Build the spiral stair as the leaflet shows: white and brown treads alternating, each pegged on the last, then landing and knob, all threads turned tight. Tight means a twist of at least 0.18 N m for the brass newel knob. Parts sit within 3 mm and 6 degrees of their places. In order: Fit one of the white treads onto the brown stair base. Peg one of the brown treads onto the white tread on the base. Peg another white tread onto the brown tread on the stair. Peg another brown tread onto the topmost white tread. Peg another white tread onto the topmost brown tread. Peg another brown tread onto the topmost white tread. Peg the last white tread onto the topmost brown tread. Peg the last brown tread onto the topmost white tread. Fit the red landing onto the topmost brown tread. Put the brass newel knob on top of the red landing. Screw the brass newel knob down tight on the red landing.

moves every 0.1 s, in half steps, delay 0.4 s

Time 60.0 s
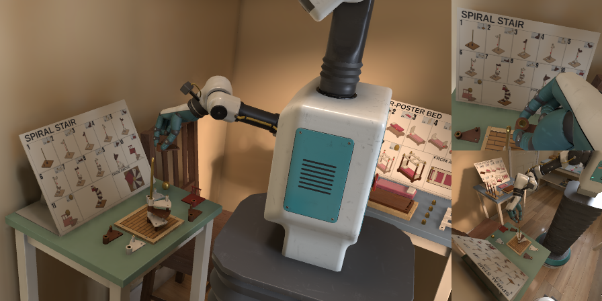C525 R472655581468588466427500568005t515531624i516559626m507545567r490541559l479541553e584633569

R496500498
hold
R496500498
hold
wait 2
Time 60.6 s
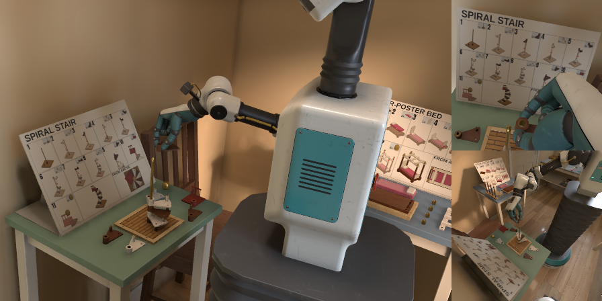C525 R472655581468588466426500568005t515531624i516559626m507545567r490541559l479541553e583633569

R491498491
R484502482500502500500
R480508480
R484514482
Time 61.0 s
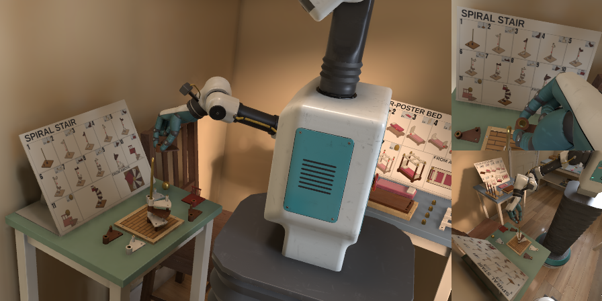C525 R472655581468588466426500568005t515531624i516559626m507545567r490541559l479541553e583634569

R491522491
R496528496
R500542498
R500558498
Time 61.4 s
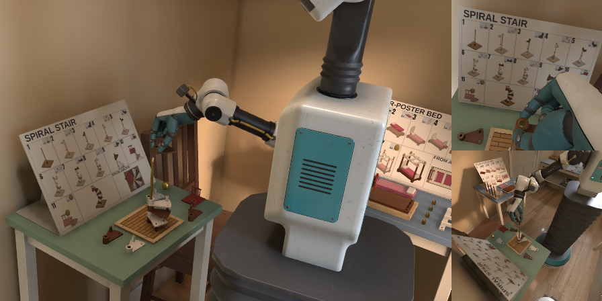C525 R469657579468588466427500568005t515531624i516559626m507545567r490541559l479541553e577644562

R498580496
R498594496
R498592496
R500578498
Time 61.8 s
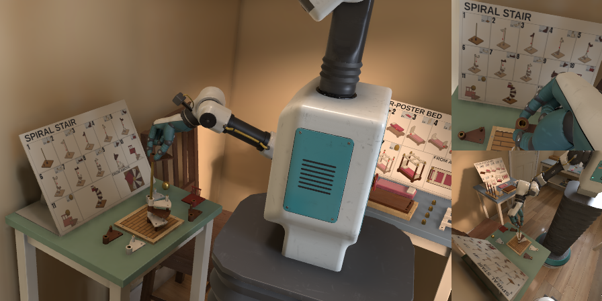C525 R468665578468588466427500568005t515531624i516559626m507545567r490541559l479541553e576649556

R500554498
R500532498
R500514498
hold
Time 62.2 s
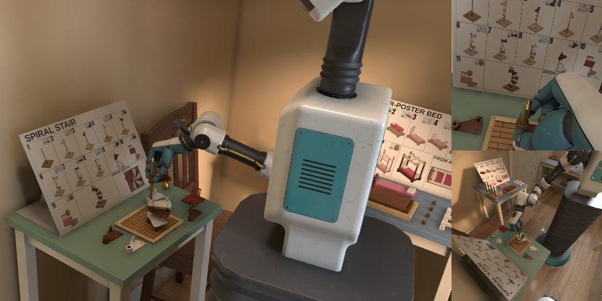C525 R468681578468588465427500568005t515531624i516559626m507545567r490541559l479541553e575655548

hold
hold
hold
hold
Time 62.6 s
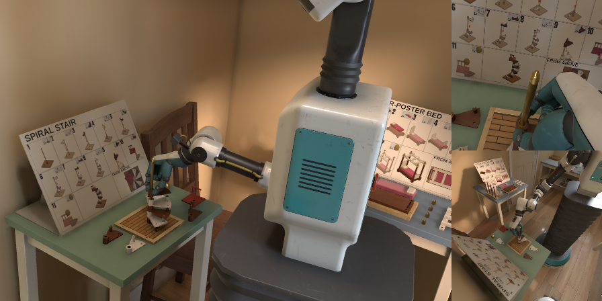C525 R468690578468588466427500568005t515531624i516559626m507545567r490541559l479541553e575658544

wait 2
R500498498500502500500
R500500498500506500500
R500504498
R498504498
R500506498
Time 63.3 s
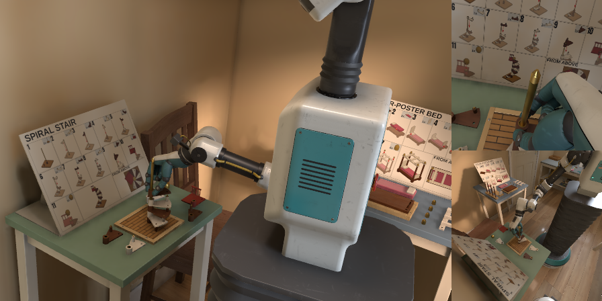C525 R468690578468588466427500569005t515531624i516559626m507545567r490541559l479541553e575658544

R500504498
R500504498
R498504498
Rt502506499r499501500
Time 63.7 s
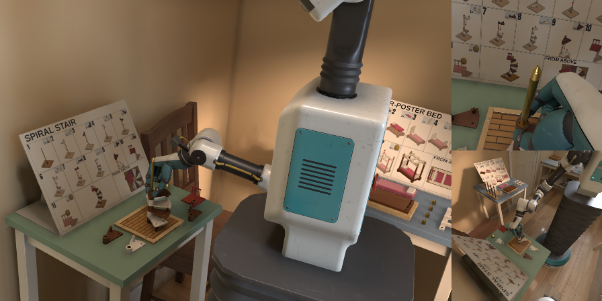C525 R468691578467588467429500570005t515531624i516559626m507545567r490541559l479541553e574659543

hold
hold
hold
Rt500504499i500497499
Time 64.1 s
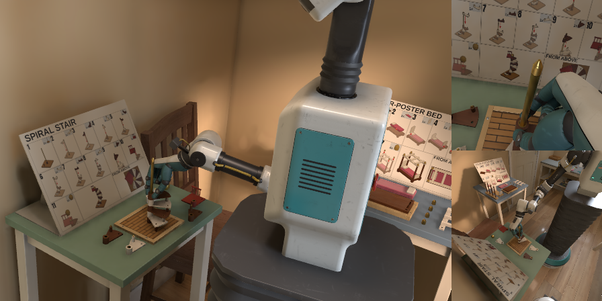C525 R468693578467588467429500570005t515531624i516559626m507545567r490541559l479541553e574659542

Rt500501500i500499500
Rt500498500i500502500
Rt500496500i500504500
Rt500495500i499504500
Rt500498500i499505500m500500501r500500501l500500501
Rm500500502r500500502l501498503
Rt500501500r500501503
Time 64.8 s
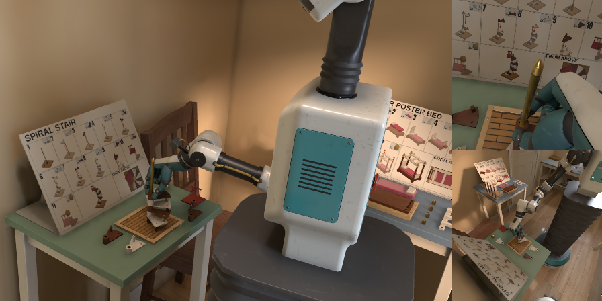C525 R468693578467588467429500570008t515530625i516560626m507545567r490542559l478541553e574659542

Rt500501500m500500502r500501503l501499503
Rm500500502r500500502l500500502
Rm500500502r500500502l500500502
Rm500500502l500500502
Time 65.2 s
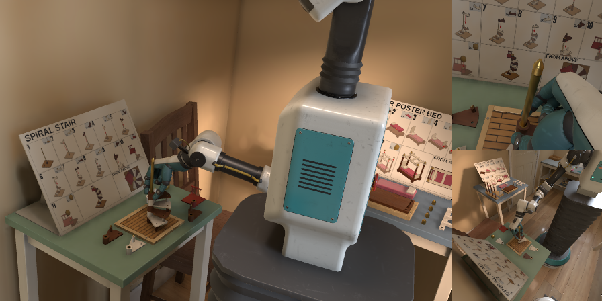C525 R468693578467588467429500570013t515527625i515565626m507545568r490541561l479540555e574659542

Rm499500502r500499501
R500496498t500499500i500501500m499500502r500499501
R508484505
R517468514502500500500m500500502r500499501
R526456519
R533456514500498500500m500499501r500499501
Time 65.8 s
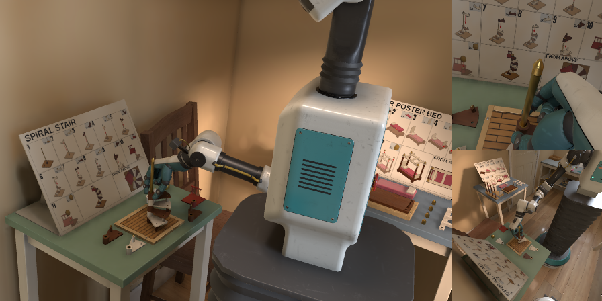C525 R468693578467588467429500570013t515527625i515566626m506544572r490541564l478539559e574659542

R541466494500494500500
R547480473502492498500
R544494450502488498500
R537504436500484498500
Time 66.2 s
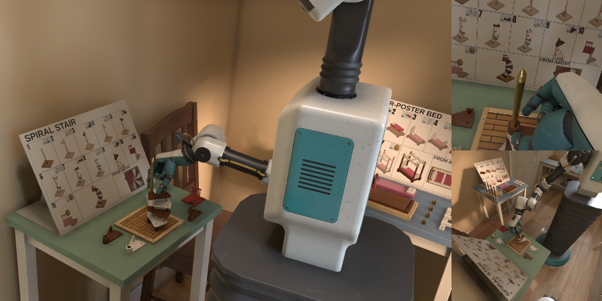C525 R472686581467589467429499570014t515527625i515567626m506544574r490540566l478539559e582653551

R518512428500482500500
R498516427500480500500
R470520426500476498500
R446524422502470498500
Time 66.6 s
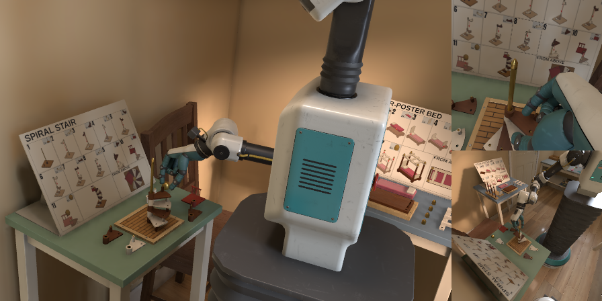C525 R481684575470589466424499565013t515527625i515567626m506543574r490540566l478539559e594645554

R429528428502468498500
R424532437502468498500
R428534458502472498500
R437536473502474500500
